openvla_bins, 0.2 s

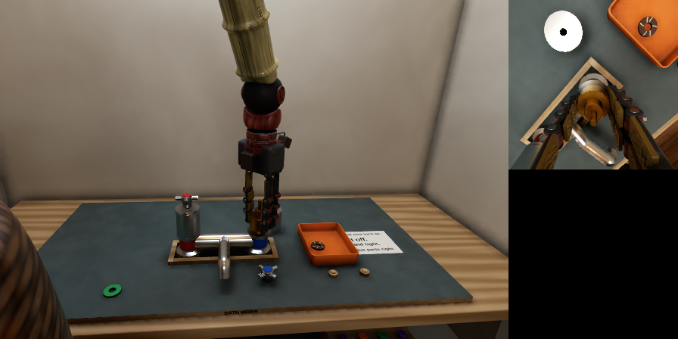R 10 110 710, -2 94 35, 76 24 -60, 41. Base. Camera 448, 3 -94 -34

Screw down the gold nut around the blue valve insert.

128 128 128 128 135 130 62 128 128 128
